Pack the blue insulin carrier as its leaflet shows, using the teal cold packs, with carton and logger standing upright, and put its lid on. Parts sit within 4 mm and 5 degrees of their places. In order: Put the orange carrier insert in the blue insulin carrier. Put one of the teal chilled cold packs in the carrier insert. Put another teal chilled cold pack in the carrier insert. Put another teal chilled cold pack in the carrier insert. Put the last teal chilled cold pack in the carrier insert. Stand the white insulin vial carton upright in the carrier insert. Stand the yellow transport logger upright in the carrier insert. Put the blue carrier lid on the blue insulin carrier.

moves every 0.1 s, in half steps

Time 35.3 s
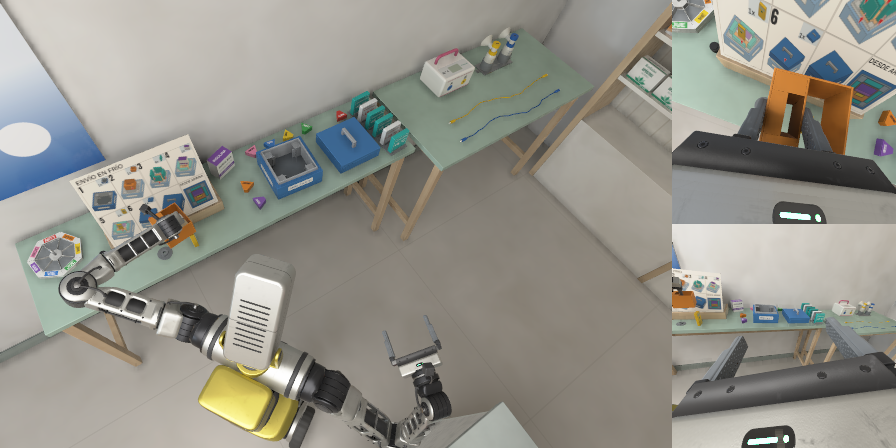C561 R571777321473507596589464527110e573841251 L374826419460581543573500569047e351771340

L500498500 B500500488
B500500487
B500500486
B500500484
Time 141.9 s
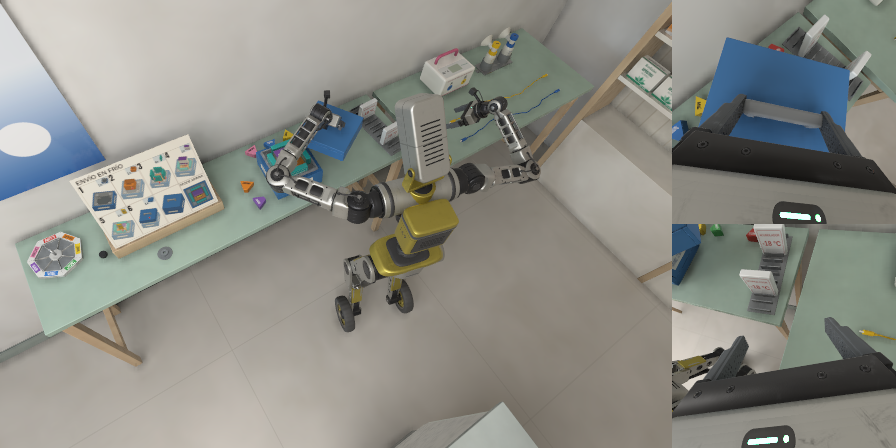C561 R654822562442574534551500586107e719813487 L524821549526577559591500460100e475800455

L441498468500462500500
L441498466500462500500
L441498466500464500500
L441498466500464500500
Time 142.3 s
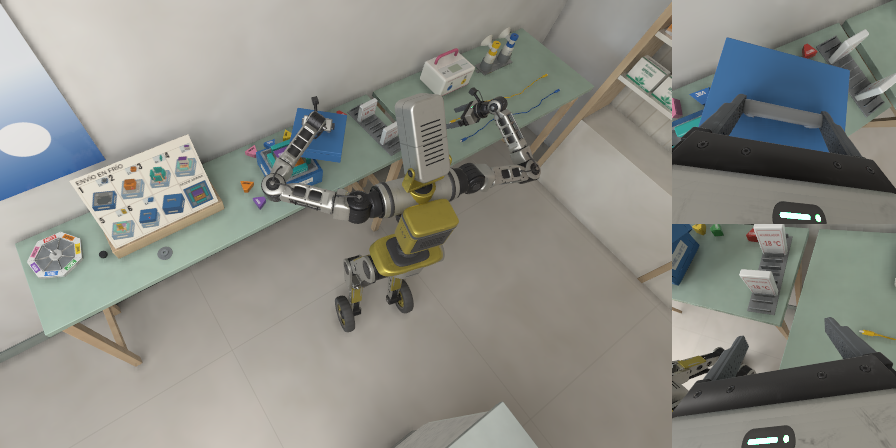C561 R654822562442574534551500586107e719813487 L509821541506576564600500491100e472799445

L441500466500464500500
L440498464500464500500
L440498464498462500500
L440500464500462500500
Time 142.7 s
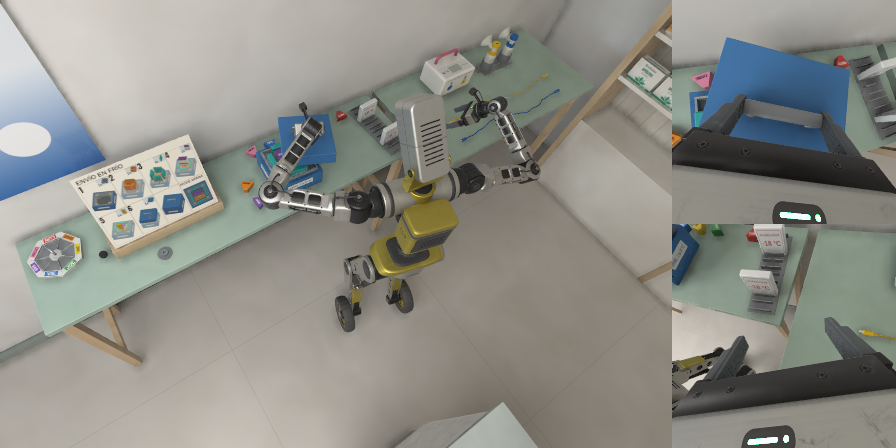C561 R654822562442574534551500586107e719813487 L496821533488577563598500520100e471798437

L440502464500464500500
L440504462500464500500
L445508465500470500500
L453514468500480500500
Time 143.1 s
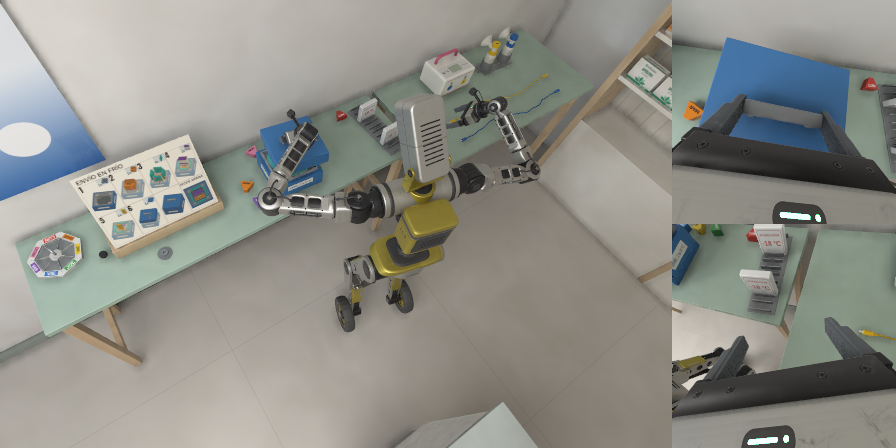C561 R654822562442574534551500586107e719813487 L483823526472577558590499545100e470798430

L470514479500490500500
L486514490
hold
L500500500500500502500
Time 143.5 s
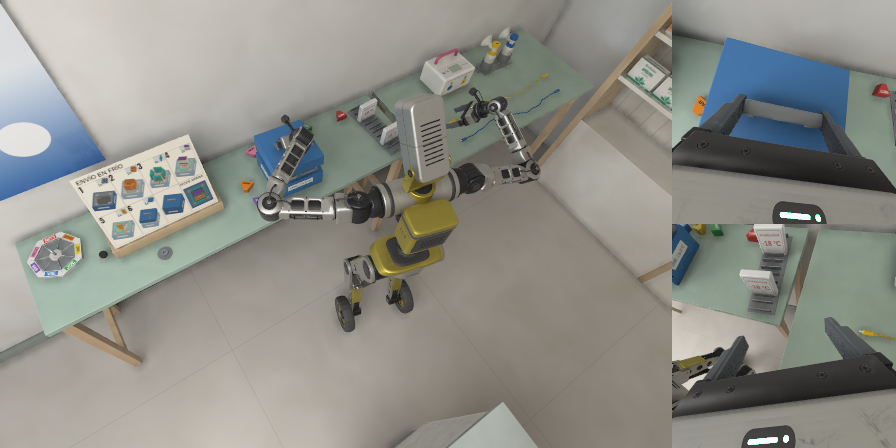C561 R654822562442574534551500586107e719813487 L479826523469577556587499549100e470799426

hold
hold
L502518498
L502536498500498500500
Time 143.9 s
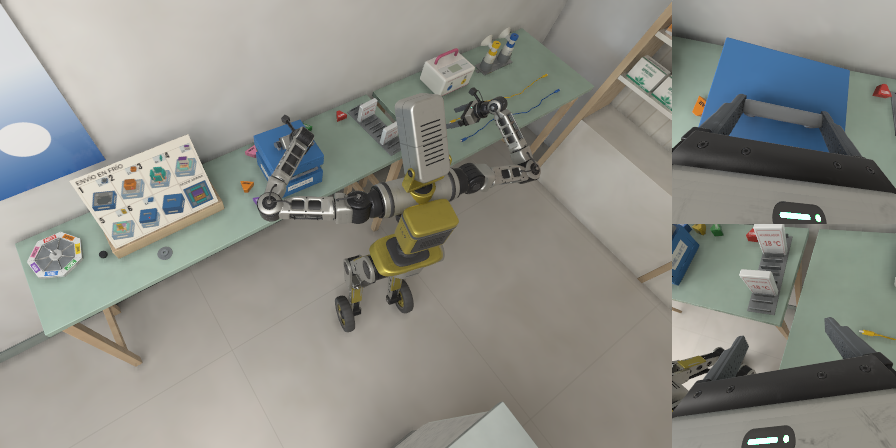C561 R654822562442574534551500586107e719813487 L479827523469576556587500549100e470799426

L501546496
L502542498
L502530498
L500518500
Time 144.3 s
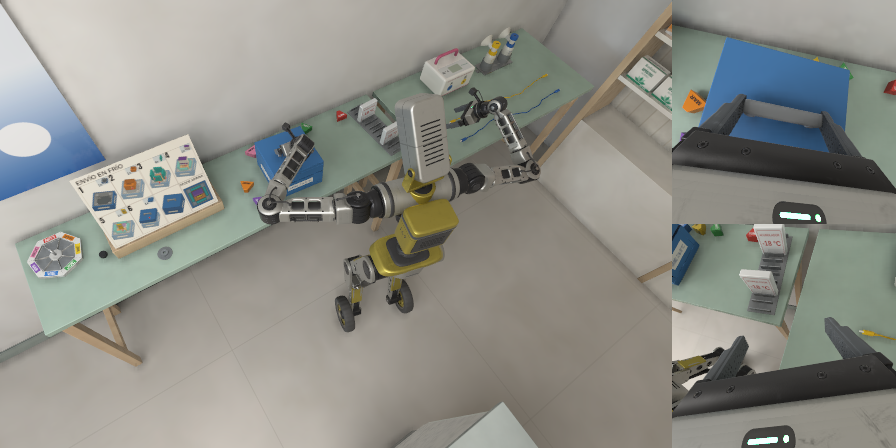C561 R654822562442574534551500586107e719813487 L479837522468577556587500549100e470801425

L500506500
hold
hold
L500502500500500500510
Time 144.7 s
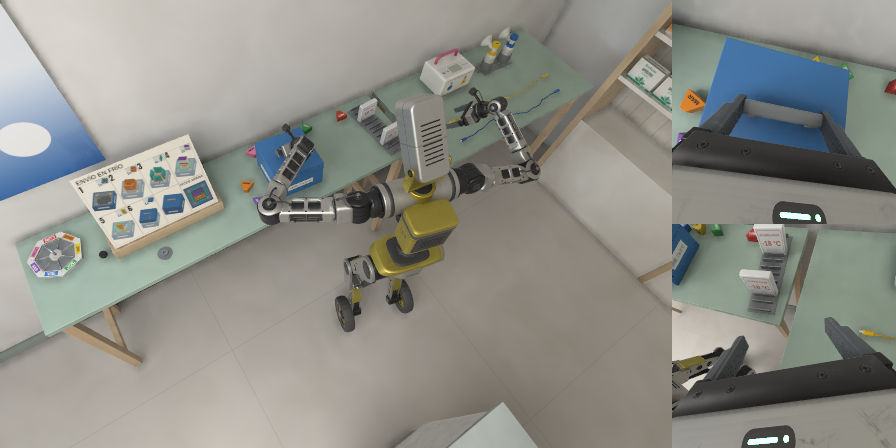C561 R654822562442574534551500586107e719813487 L479837523468576556587500549100e470801425

hold
hold
hold
L502498498
L506484491
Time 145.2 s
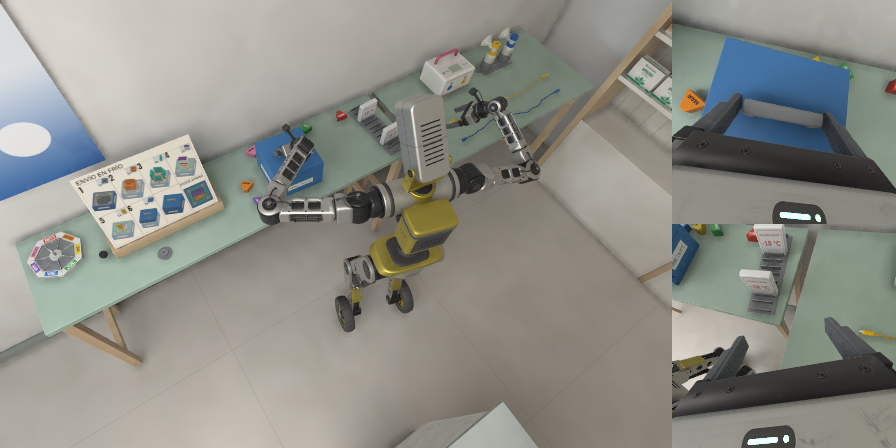C561 R654822562442574534551500586107e719813487 L479837522468576556587500549110e470801424

L511466482
L517446470
L519432462
L523426457
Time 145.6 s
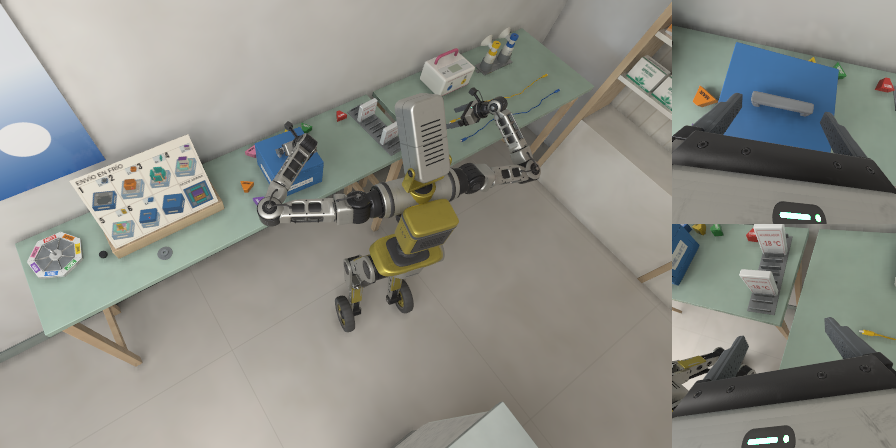C561 R654822562442574534551500586107e719813487 L482826516468576556587500549110e470798421

L525426459
L520440468
L514458477
L506478487
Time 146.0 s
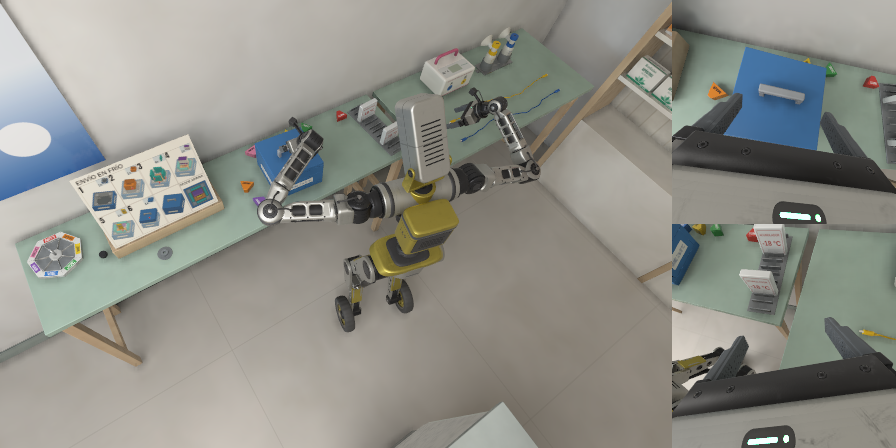C561 R654822562442574534551500586107e719813487 L486813509468576556587500549110e471796419

hold
hold
hold
hold
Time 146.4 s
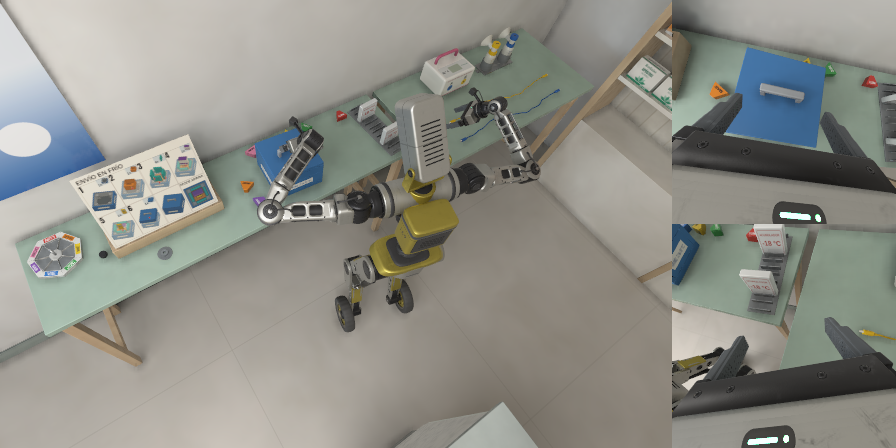C561 R654822562442574534551500586107e719813487 L487812508468576556587500549110e471795419

hold
hold
hold
hold
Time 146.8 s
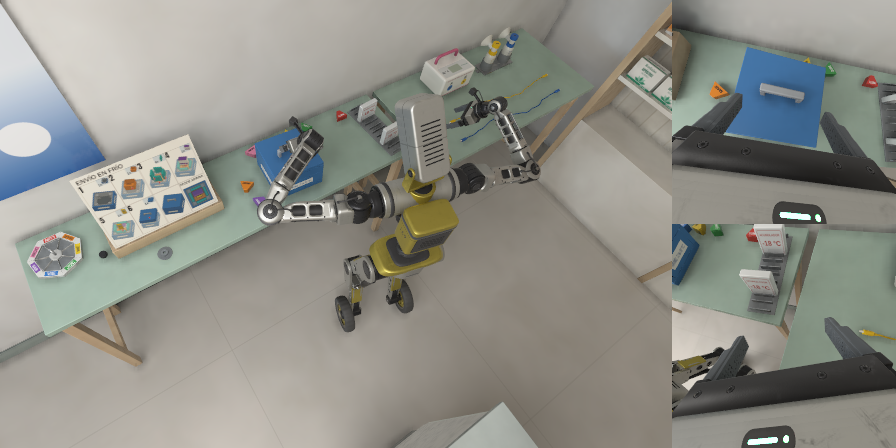C561 R654822562442574534551500586107e719813487 L487813508468576556587500549110e471795419

done
